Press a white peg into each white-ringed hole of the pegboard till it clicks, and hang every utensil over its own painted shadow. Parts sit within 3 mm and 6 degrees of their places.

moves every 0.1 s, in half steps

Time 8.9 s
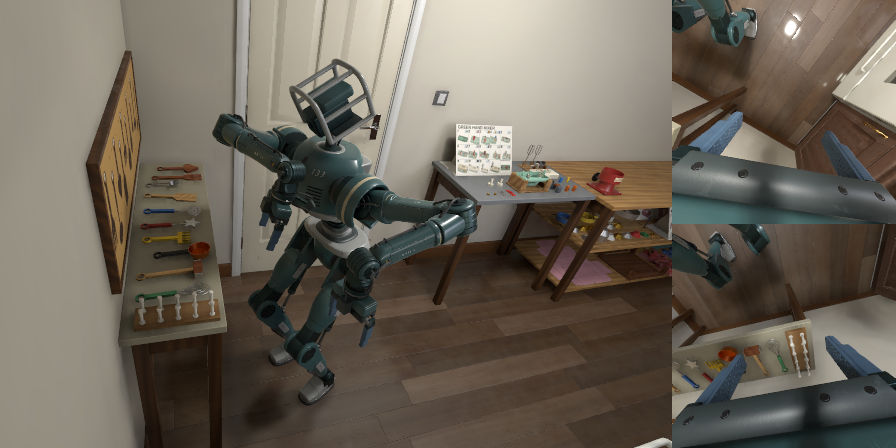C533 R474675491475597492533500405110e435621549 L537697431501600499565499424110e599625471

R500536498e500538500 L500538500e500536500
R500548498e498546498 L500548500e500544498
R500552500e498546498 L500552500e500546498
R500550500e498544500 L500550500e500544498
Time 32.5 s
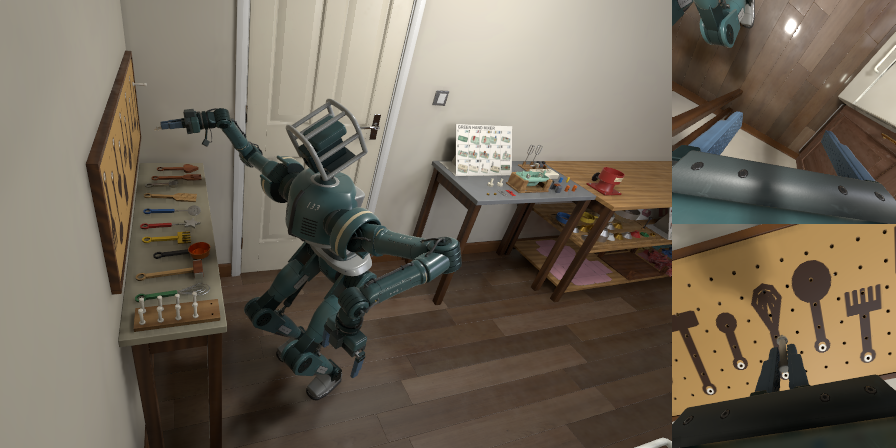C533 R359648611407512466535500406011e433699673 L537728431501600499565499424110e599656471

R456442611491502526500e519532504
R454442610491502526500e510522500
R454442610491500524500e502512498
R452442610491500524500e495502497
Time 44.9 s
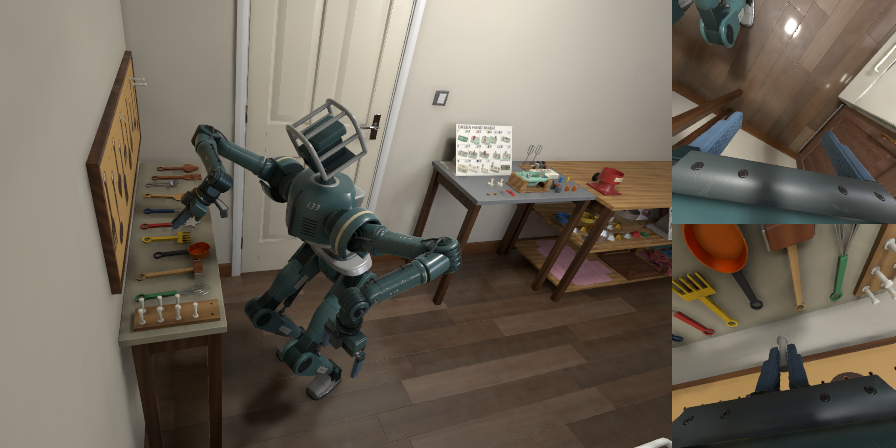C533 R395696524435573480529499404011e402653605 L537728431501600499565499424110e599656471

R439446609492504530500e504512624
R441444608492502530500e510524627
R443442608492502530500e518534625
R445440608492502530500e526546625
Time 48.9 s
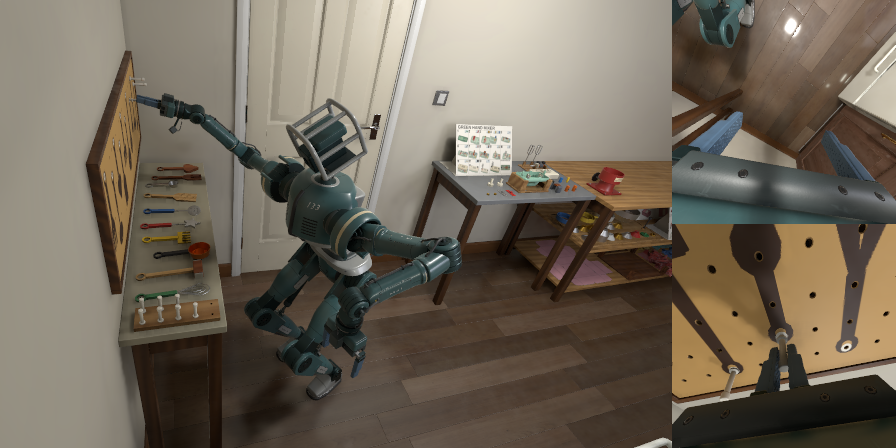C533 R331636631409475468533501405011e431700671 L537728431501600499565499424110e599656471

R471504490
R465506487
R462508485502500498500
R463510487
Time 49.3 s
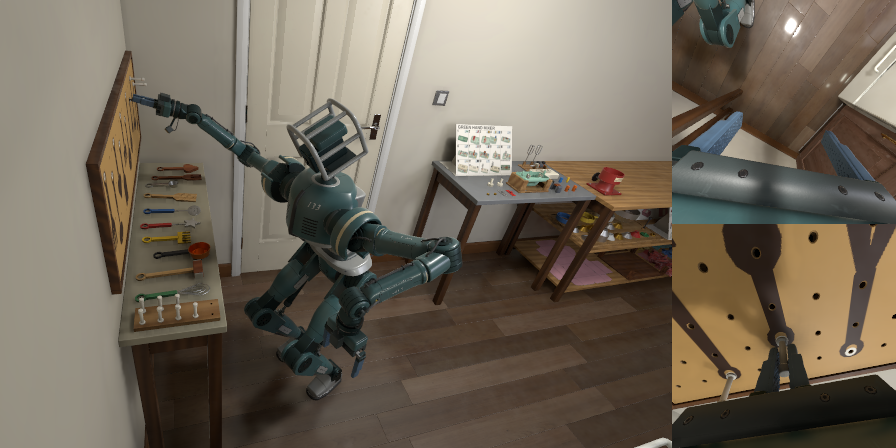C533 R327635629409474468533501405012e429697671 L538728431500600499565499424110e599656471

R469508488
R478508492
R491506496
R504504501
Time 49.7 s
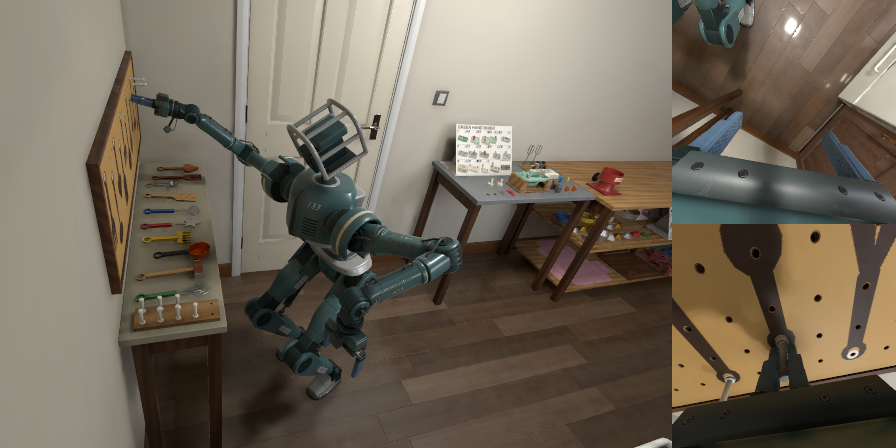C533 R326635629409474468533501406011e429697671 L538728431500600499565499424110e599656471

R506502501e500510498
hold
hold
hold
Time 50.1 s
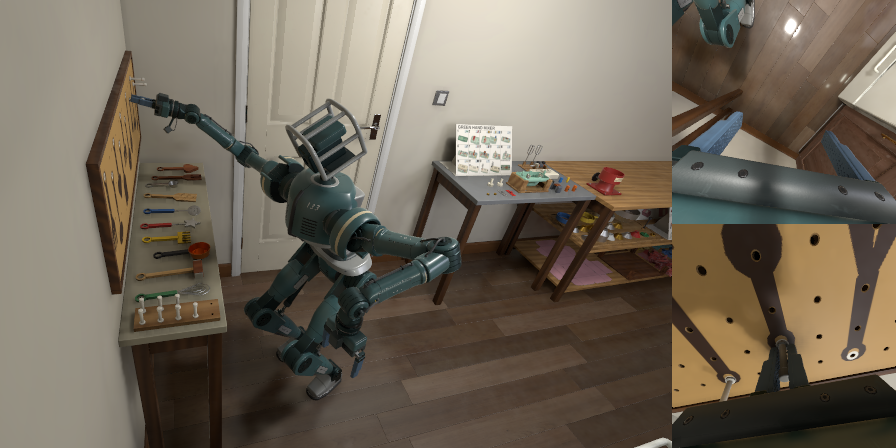C533 R326635629409475468533501405011e429698670 L537728431501600499565499424110e599656471

R502500500500500500517
R500500498
hold
hold
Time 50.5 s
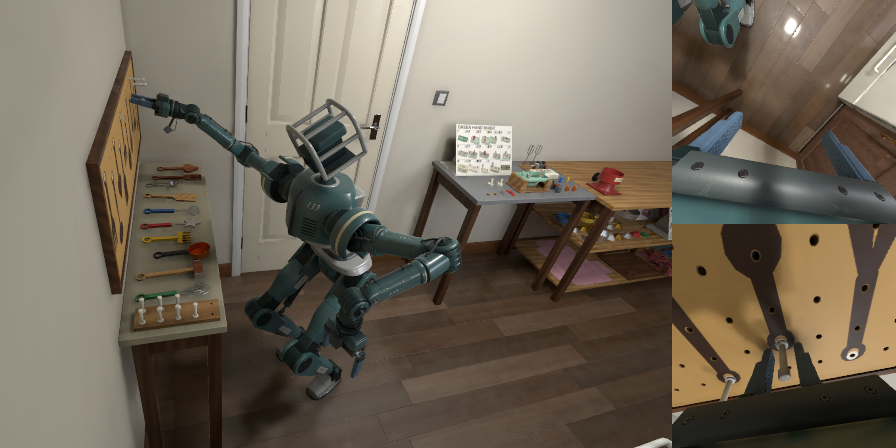C533 R326636629409475468533501405028e429698670 L537728431501600499565499424110e599656471

hold
hold
hold
R511512504
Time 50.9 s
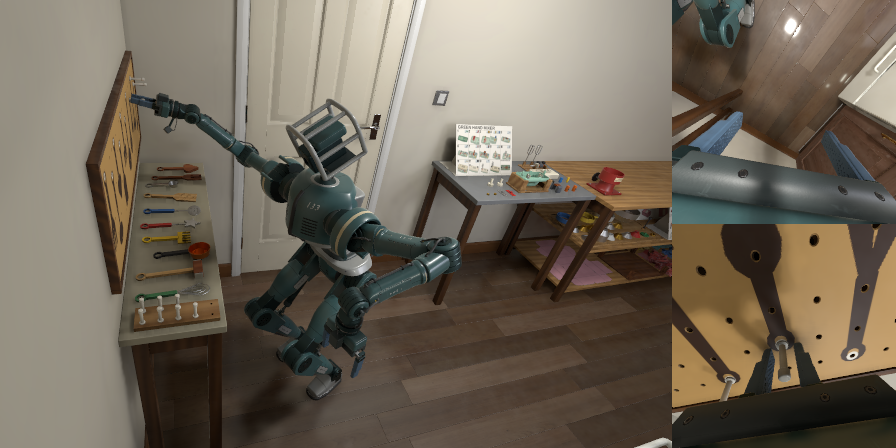C533 R326636629409475468533501405028e429698670 L537728431501600499565499424110e599656471

R526524509
R540538514
R549546508502500498500
R554552485503500493500
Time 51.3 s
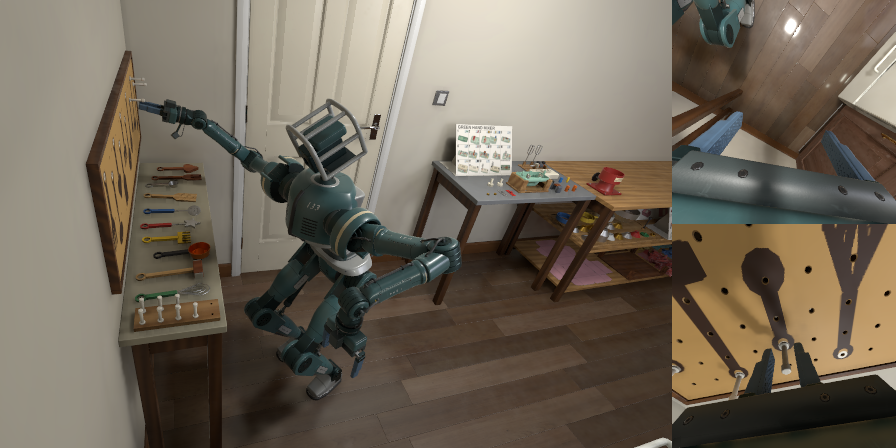C533 R334643631408476468532501405028e435705673 L537728431501600499565499424110e599656471

R556550456504502489500e525538501
R557548423506504480500e503520495
R557546400509504474500e484494493
R554544388508504472500e468466492
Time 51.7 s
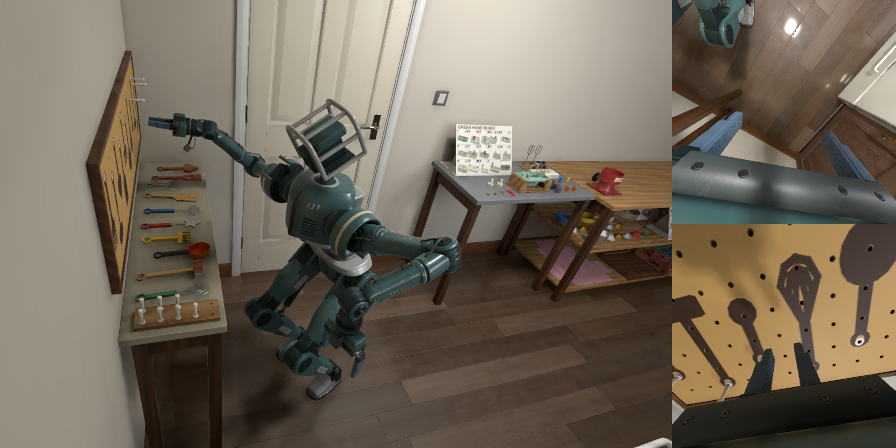C533 R346653617405489470531501405028e437710672 L537728431501600499565499424110e599656471

R551542383508506472500e453442489
R549542381510506469500e439422482
R549540383510504469500
R549542383508504470500
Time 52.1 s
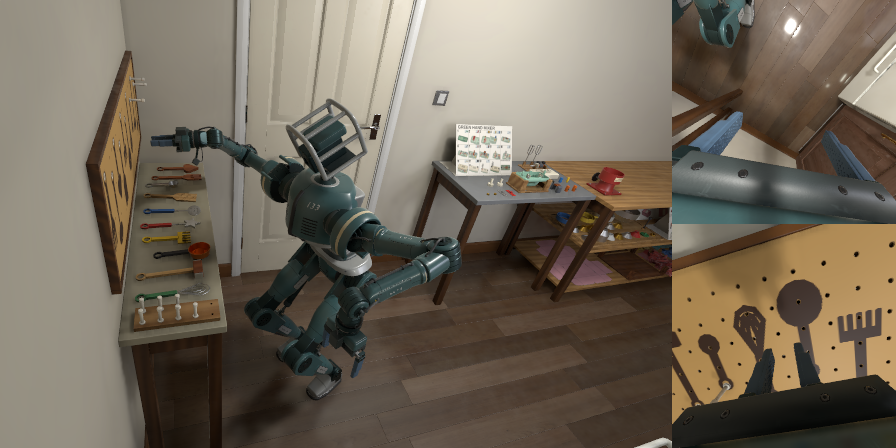C533 R356661592404511473527501404028e426695669 L537728431501600499565499424110e599656471

R549546383508504470500
R551546383508504470500
R554546386508504470500
R556548386508502470500e453388393
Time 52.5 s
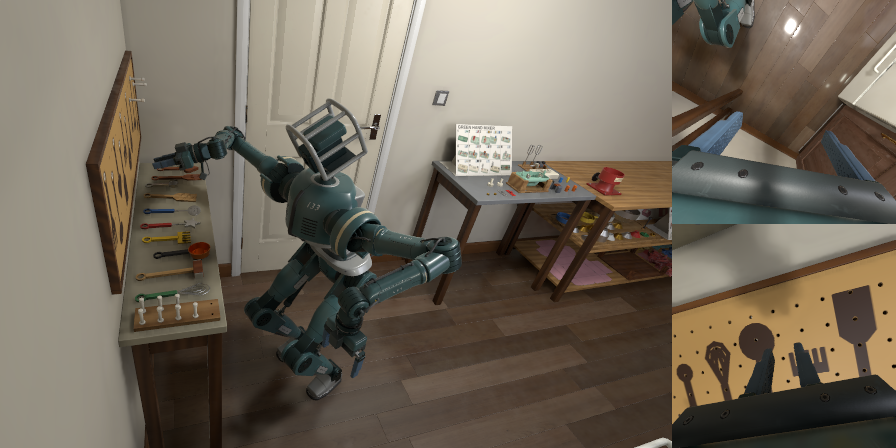C533 R367671568408532477524501403028e412670653 L537728431501600499565499424110e599656471

R556548386508500470500e465400385
R558548388506500470500e474418375
R560550387506500470500e479438372
R560548387506500470500e487454370
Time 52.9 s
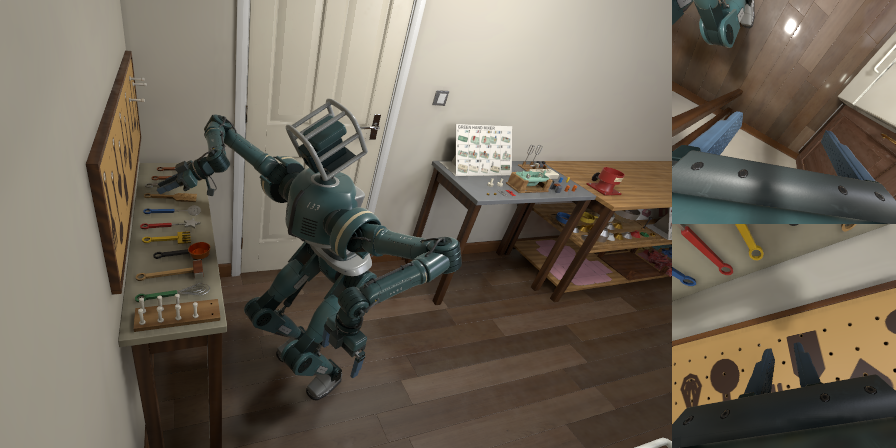C533 R378680547416550480524500403028e406652627 L537728431501600499565499424110e599656471

R562548387508498470500e493470371
R564546388508498470500e500482375
R564544388506496470500e507492378
R564542388506496470500e514502381
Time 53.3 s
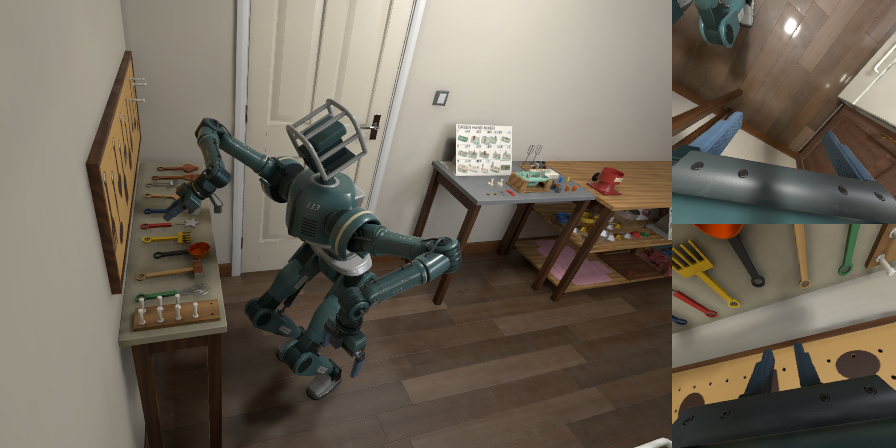C533 R392691520431570483524501403028e406648600 L537728431501600499565499424110e599656471

R566542388506496470500e520510383
R568540388506496472500e527518386
R568538388506494472500e534524389
R569536389508494472500e542530391
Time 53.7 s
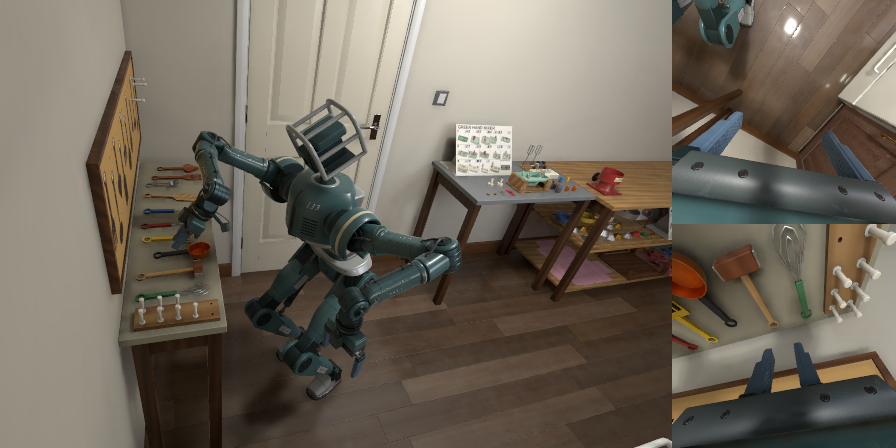C533 R407699497447584486527500404028e411651576 L537728431501600499565499424110e599656471

R571536389508494470500e553536391
R571540389508494472500e562544395
R566542394507494474500e571550399
R557550410506494478500e570552416
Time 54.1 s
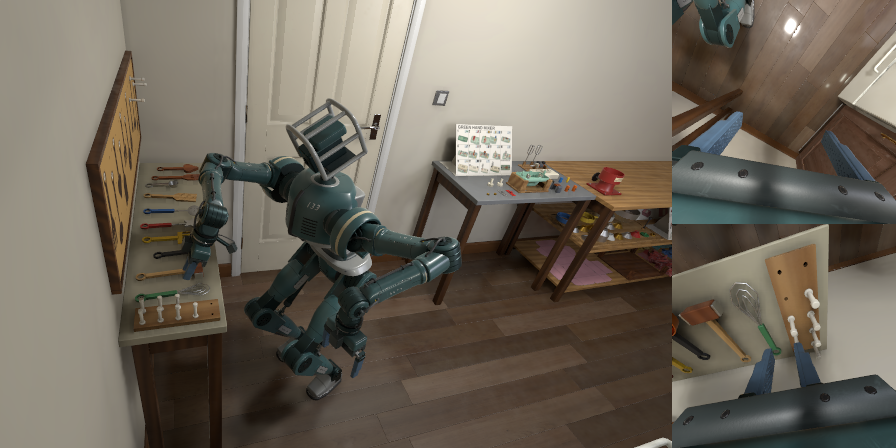C533 R421708474466594490530501405028e425660553 L537728431501600499565499424110e599656471

R544552427505494483500
R525548454502496489500
R510538478
R499522494
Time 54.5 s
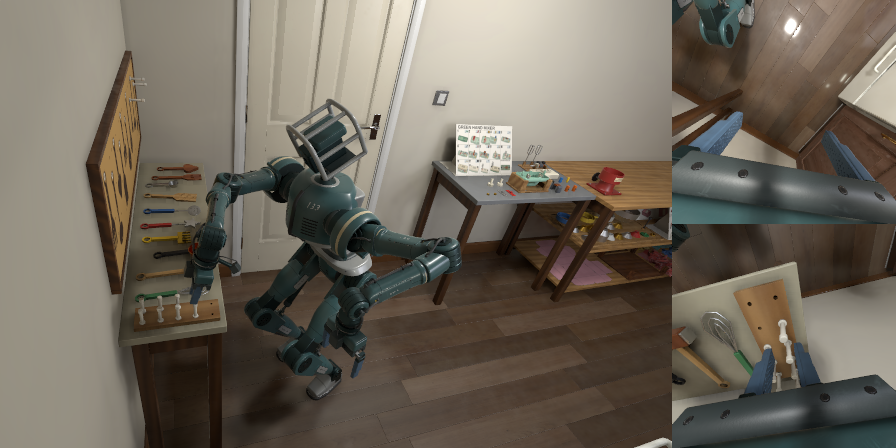C533 R428718463476597492532501405028e435669542 L537728431501600499565499424110e599656471

R498506498498500500500
hold
hold
R500500500
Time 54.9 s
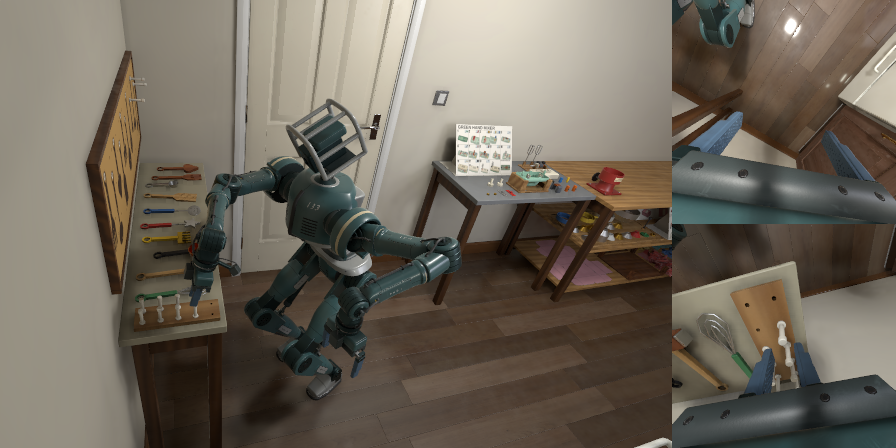C533 R428719463476597491532500405028e434669542 L537728431501600499565499424110e599656471

hold
R498506500
R498518498
R498534498
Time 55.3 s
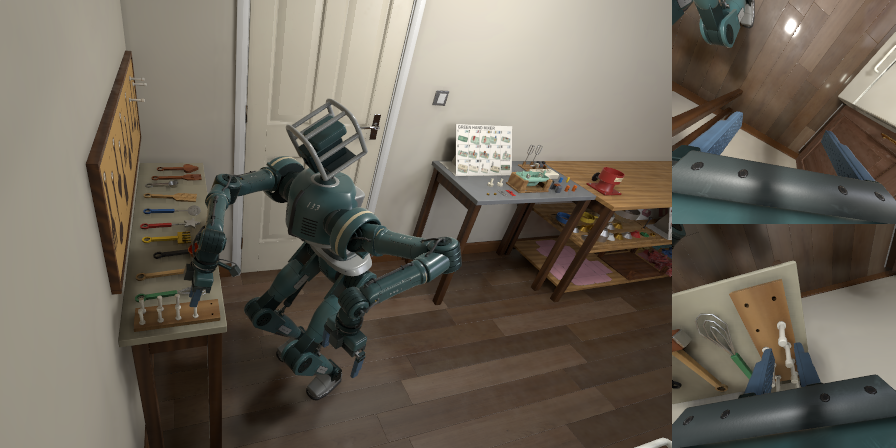C533 R428720463475597491532500405028e434670542 L537728431501600499565499424110e599656471

R500546500
R500546500
R498538500
R500526500
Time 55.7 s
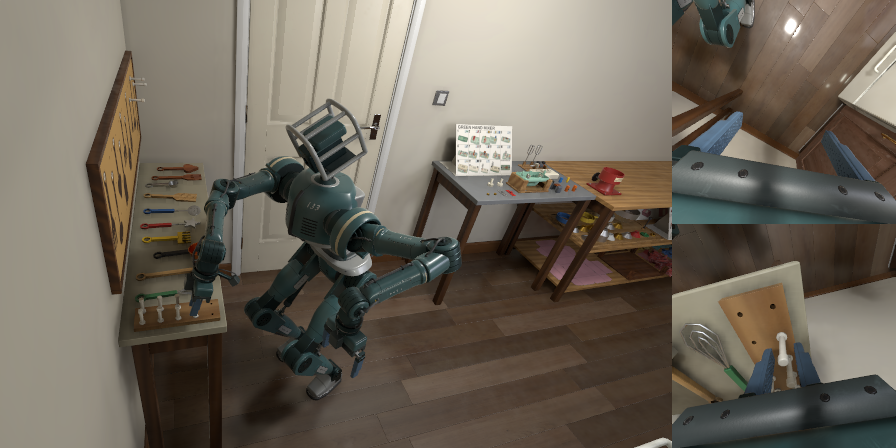C533 R428729463475597491532500405028e433675542 L537728431501600499565499424110e599656471

hold
hold
hold
hold
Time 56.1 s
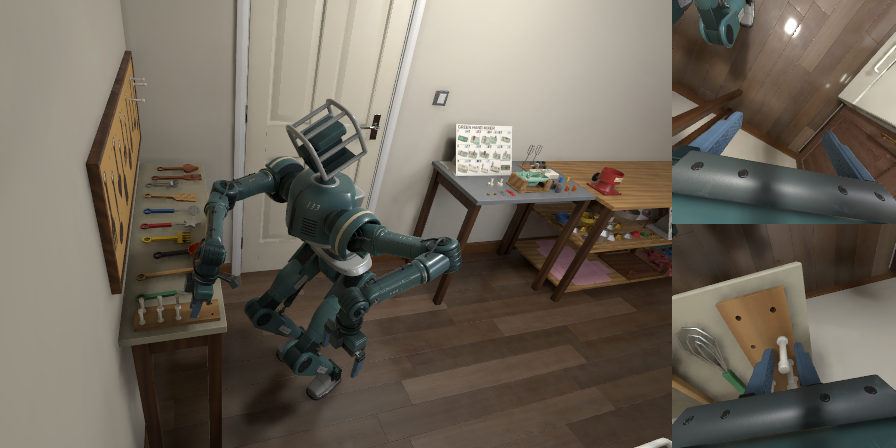C533 R428731463475597491532500405028e432675542 L537728431501600499565499424110e599656471

R500500500500500500472
hold
hold
hold
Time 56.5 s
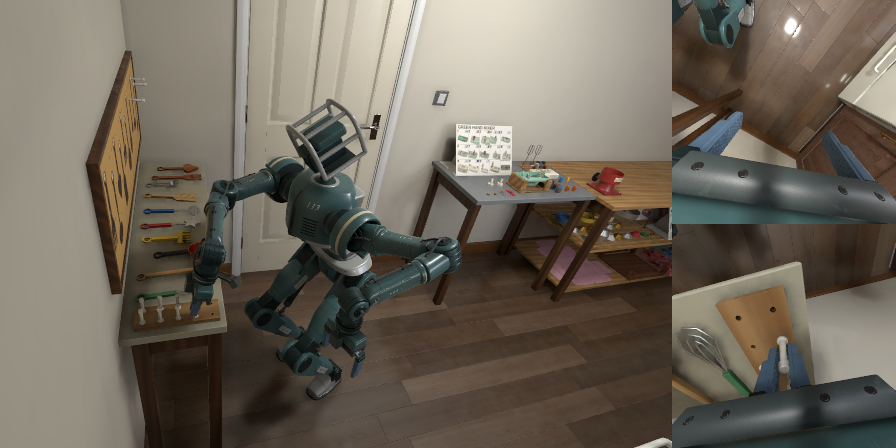C533 R428731463475597491532500405012e432675542 L537728431501600499565499424110e599656471

hold
hold
hold
hold
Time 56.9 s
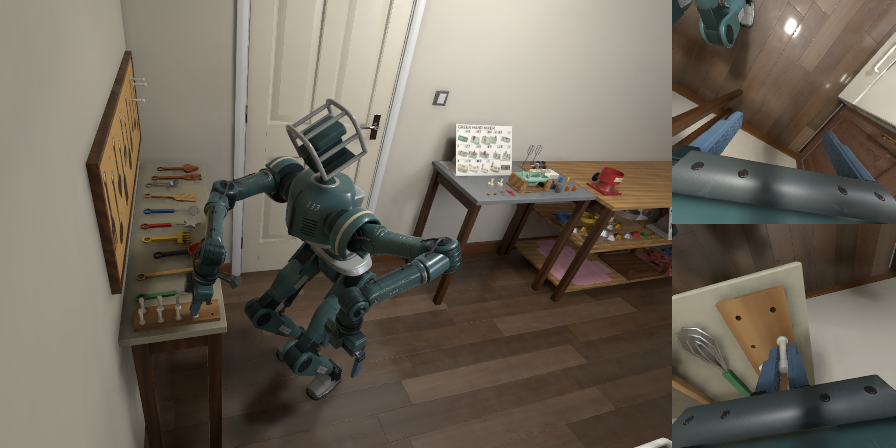C533 R428731463475597491532500405011e432675542 L537728431501600499565499424110e599656471

R500488500
R500476500
R498464502e504476499
R495458507500500502500e499470506
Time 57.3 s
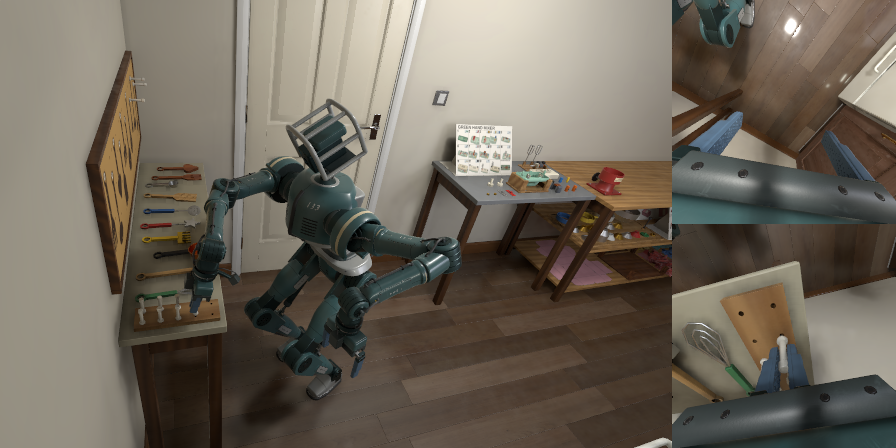C533 R428726463475597491533500405011e433673542 L537728431501600499565499424110e599656471

R483444524498500509500e477458525
R470434543497500513500e457448548
R453428567494500520500
R444430585493500524500
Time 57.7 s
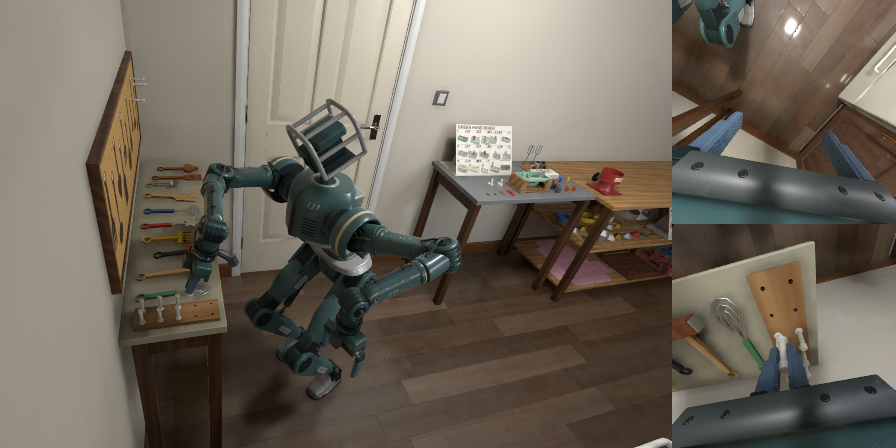C533 R422713472466593488533500406011e425662551 L537728431501600499565499424110e599656471

R439436597491502526500
R437440599492502528500e446446603
R435442600492500528500e456450603
R436442601492500528500e463458606
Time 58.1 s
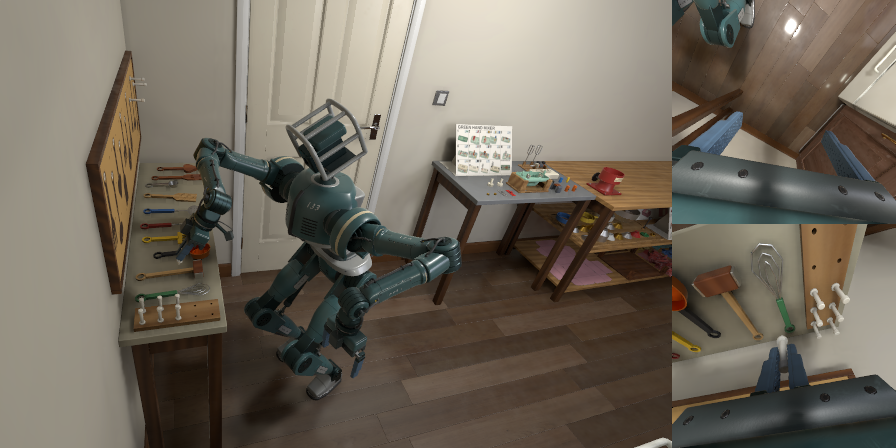C533 R409700492448584482533500405011e413651573 L537728431501600499565499424110e599656471

R437444601492502528500e470468609
R437442601492502528500e478474609
R437440601492502530500e483482612
R439438601490500531500e487490615
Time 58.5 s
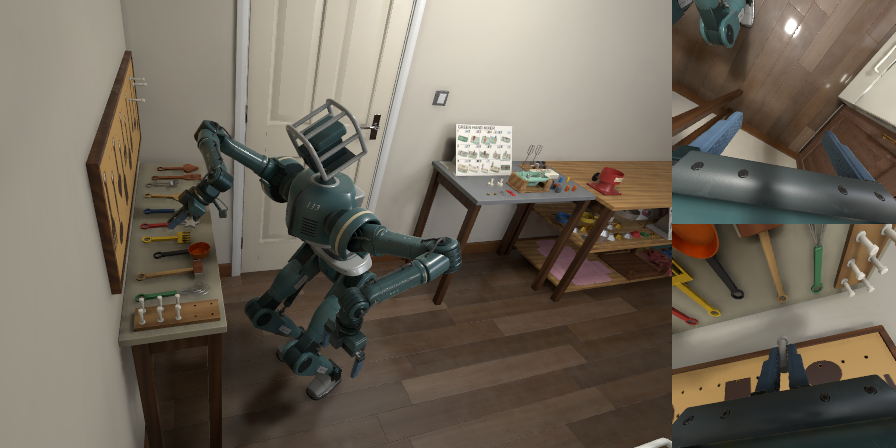C533 R396688513432570477532500405011e407646596 L537728431501600499565499424110e599656471

R441438600490500529500e494500618
R443436600492502528500e498508619
R446434601492502530500e504518618
R448432601490500531500e508530617
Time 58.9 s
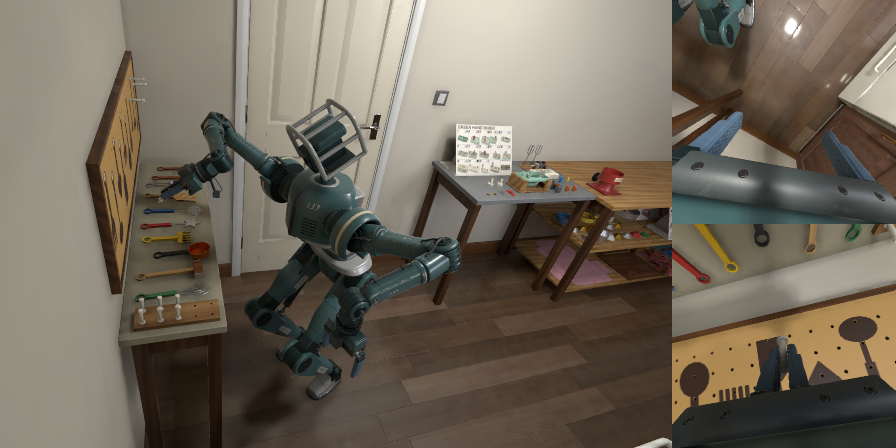C533 R385674534419552473532500405011e407647621 L537728431501600499565499424110e599656471

R450432601490500531500e512542616
R452432602490502529500e517554611
R454432602490502529500e524566603
R456430603490500531500e529578598
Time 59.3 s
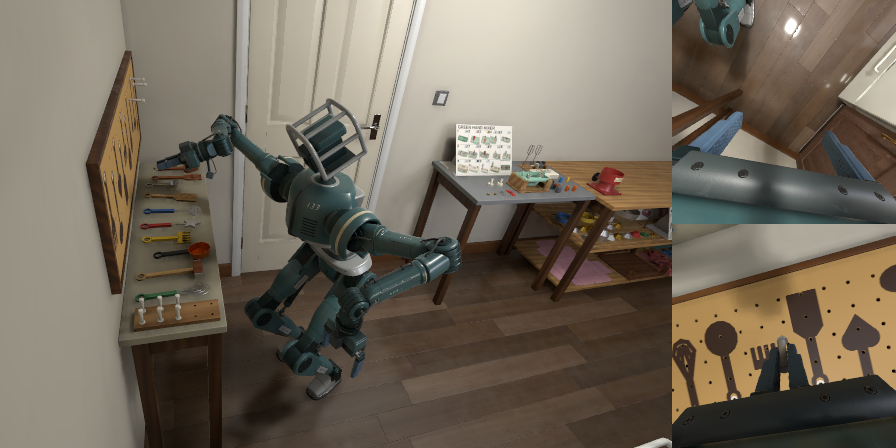C533 R374660556410532470532500405011e410658645 L537728431501600499565499424110e599656471

R460430602490500531500
R463430604490500531500
R463430606490500531500
R463428606490500531500
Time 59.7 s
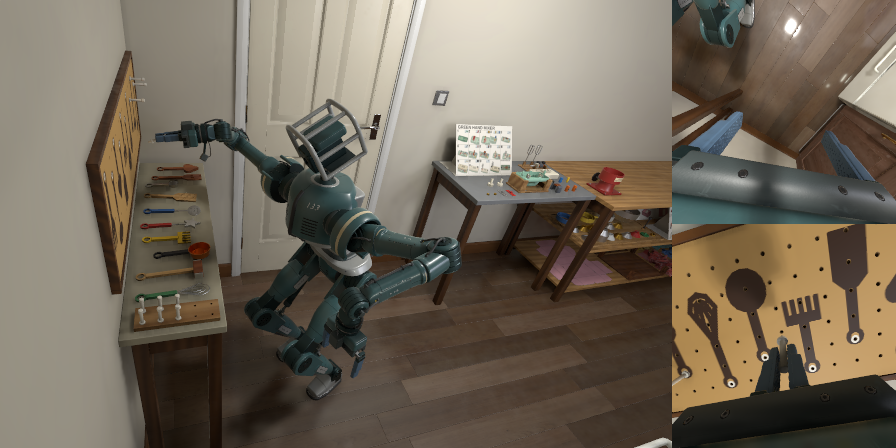C533 R366645578406509468533500405011e417677661 L537728431501600499565499424110e599656471

R465428605488500531500
R463428604488500531500
R459432598490500531500
R453438590492500528500
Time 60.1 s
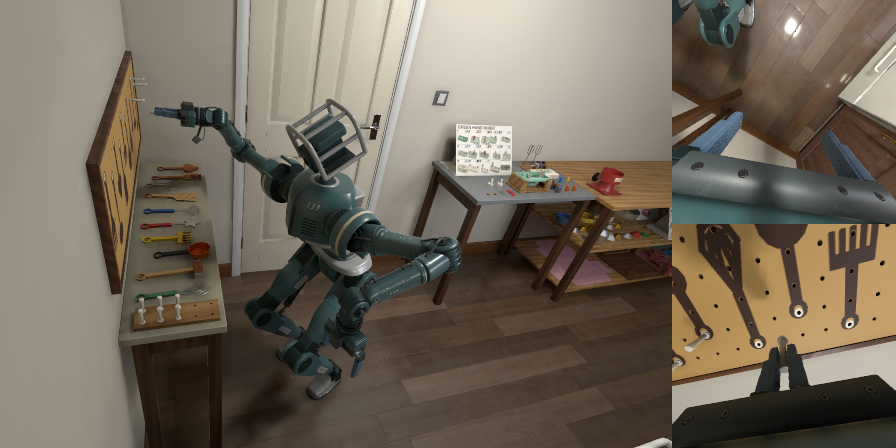C533 R359631600406486468533500405011e424692668 L537728431501600499565499424110e599656471

R449450568492500520500
R447466542495500513500
R454480514
R463494498498500502500
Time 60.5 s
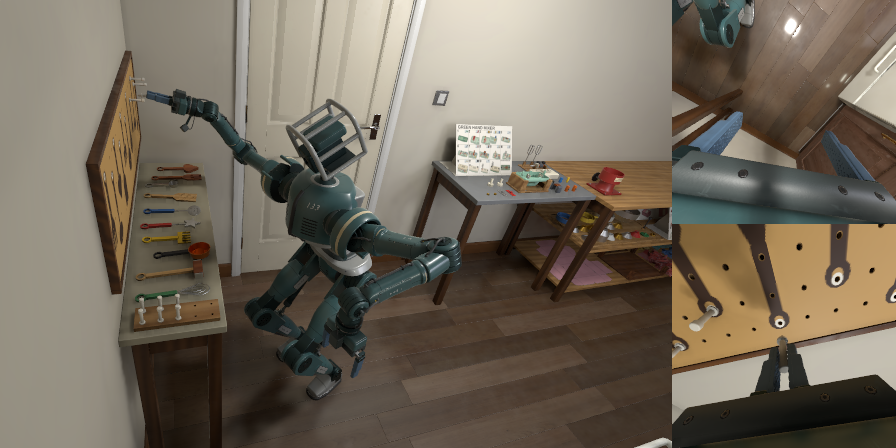C533 R348623610409474468533501405011e425693669 L537728431501600499565499424110e599656471

R478498492
hold
hold
hold
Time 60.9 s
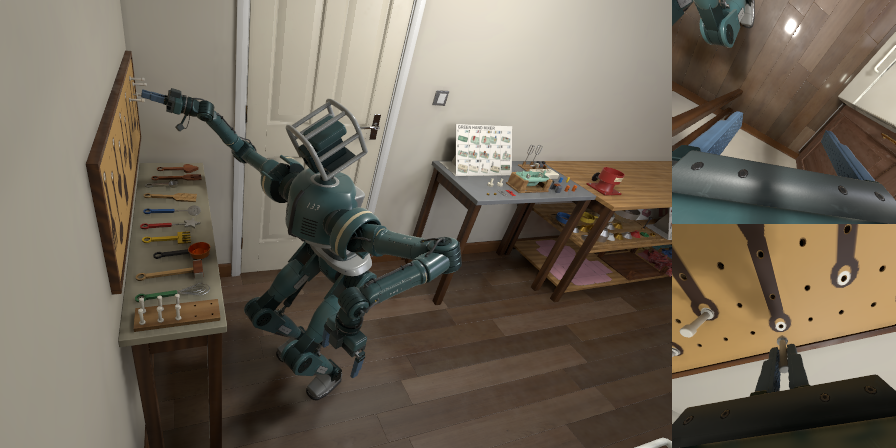C533 R345622609409474469533500405011e425692668 L537728431501600499565499424110e599656471

R489504496502498500500
R478506492
R476504491
R482502492
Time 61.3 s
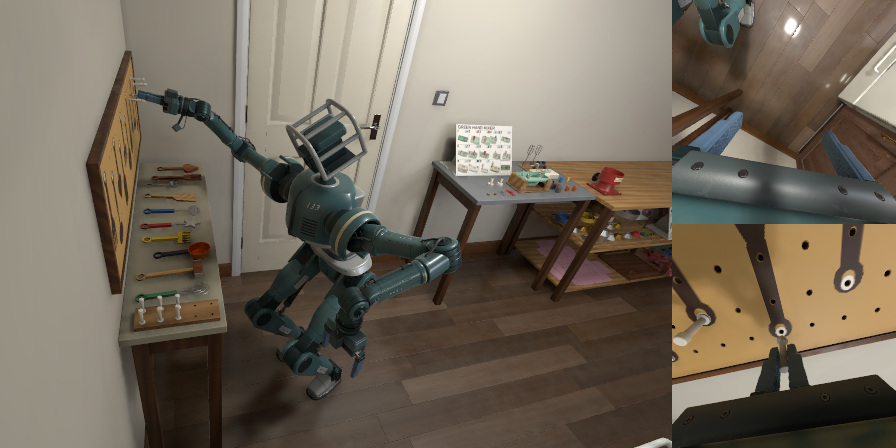C533 R342623608409474467533501406011e424691668 L537728431501600499565499424110e599656471

R487500495
R489500496
R489500498502500500500
R491500498
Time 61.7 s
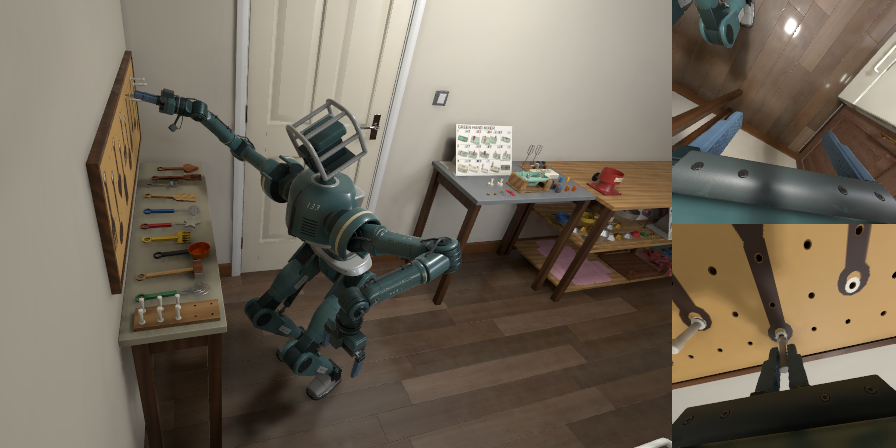C533 R339623607409475467533501406011e423689667 L537728431501600499565499424110e599656471

R493500497
hold
hold
R487502497
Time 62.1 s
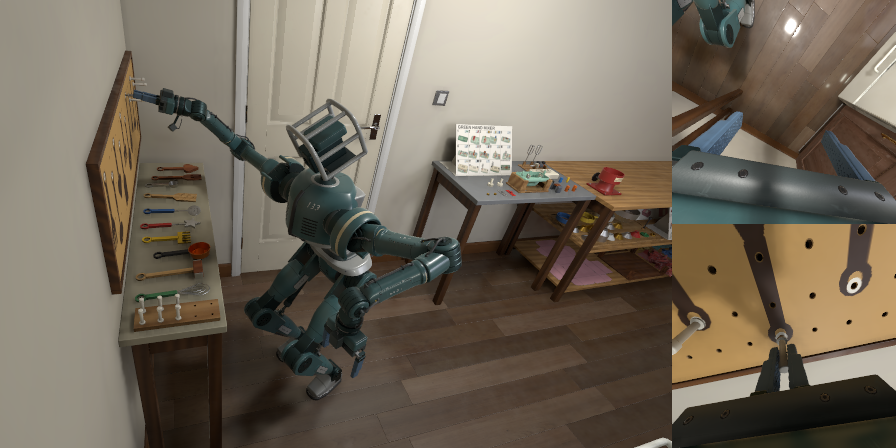C533 R339623607409475467533502406011e423689667 L537728431501600499565499424110e599656471

R478504492
R471504490
R467506489
R461510488
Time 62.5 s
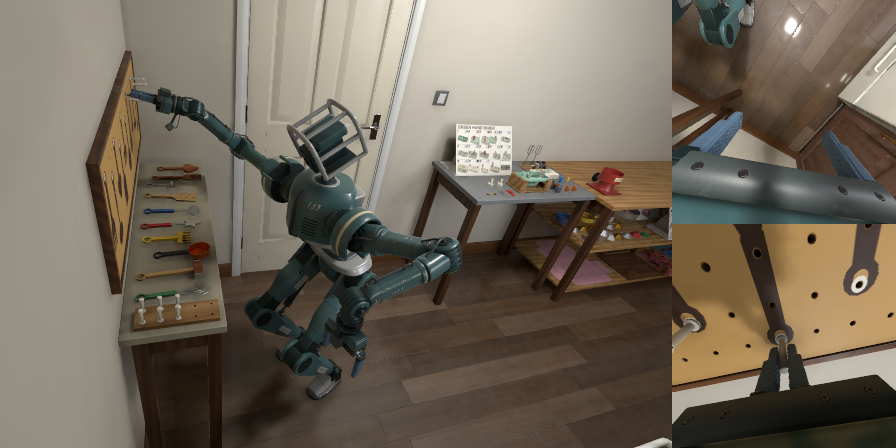C533 R337622606409474467533502406012e422687666 L538728431500600499565499424110e599656471

R461512488
R467512489
R478510492
R491508498
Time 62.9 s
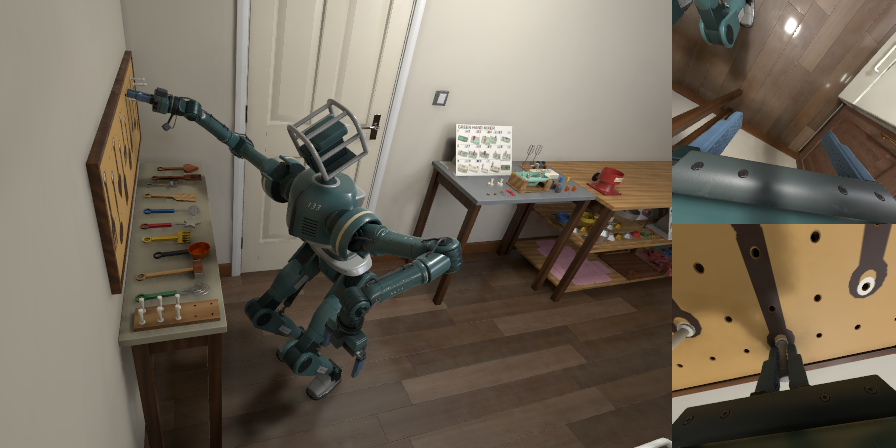C533 R334622605409474467534501406011e421686666 L538728431500600499565499424110e599656471

R504506501
R507504503
hold
hold
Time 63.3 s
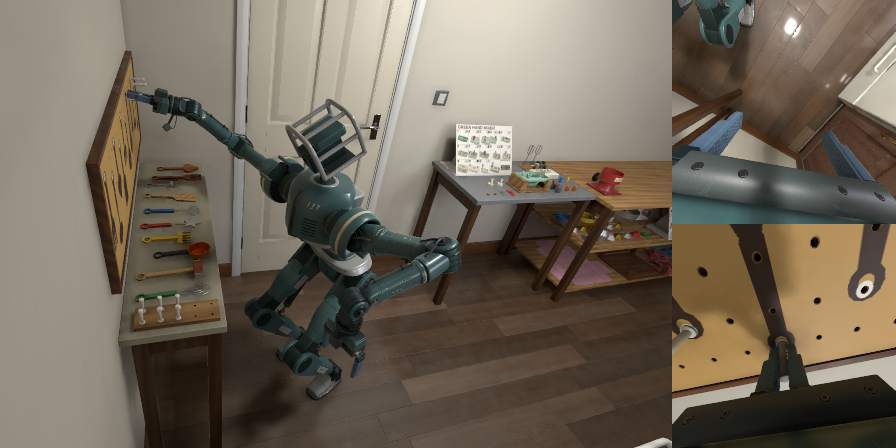C533 R334623605409475467533502406011e422687666 L537728431501600499565499424110e599656471

R502498500500500500517
R502500500
R500500500
hold
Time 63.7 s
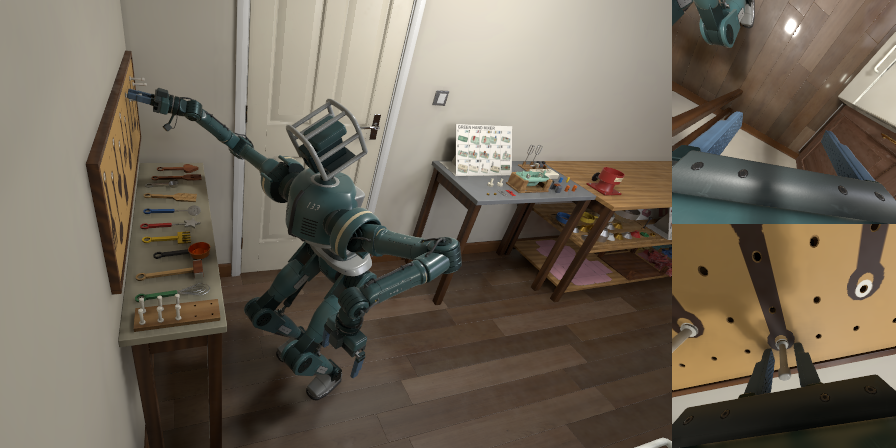C533 R335623606409475467533502406028e422687666 L537728431501600499565499424110e599656471

hold
hold
hold
hold
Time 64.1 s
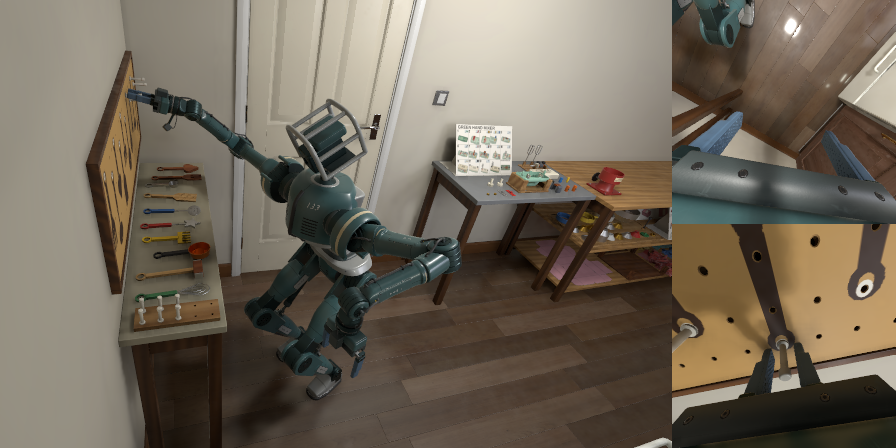C533 R335623606409475467533502406028e422686666 L537728431501600499565499424110e599656471

R511512504
R524524507
R539540512500500498500e524544515
R549548508e525552513
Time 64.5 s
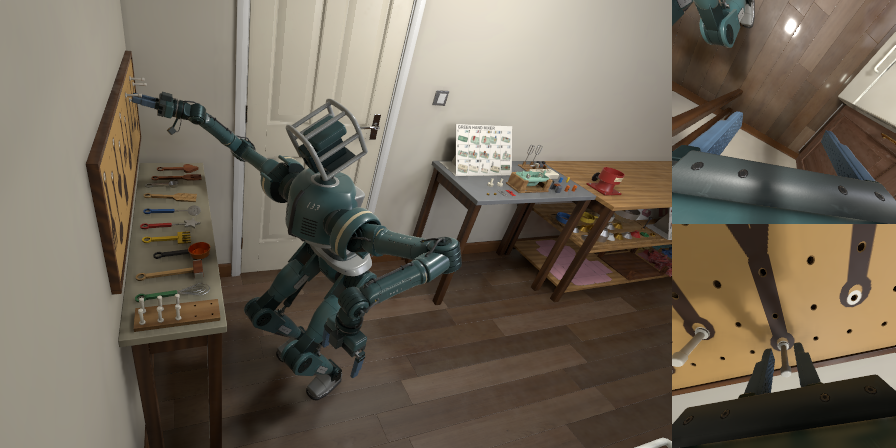C533 R339628607409475468533501406028e425691668 L537728431501600499565499424110e599656471

R552556487502502491500
R549562459505502485500
R546562427508504478500
R543566405510506471500
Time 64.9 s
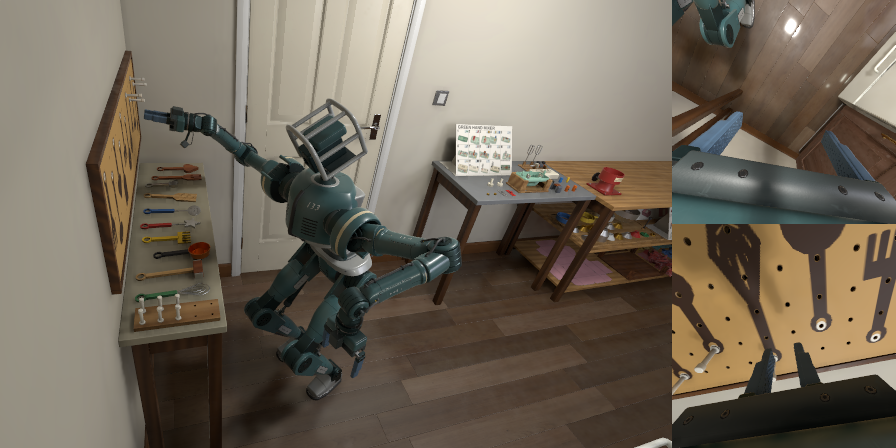C533 R350640599406485469532501405028e427695669 L537728431501600499565499424110e599656471

R542564389511506467500
R539562385509504465500
R537560386509504465500
R538560388509504467500e449396423
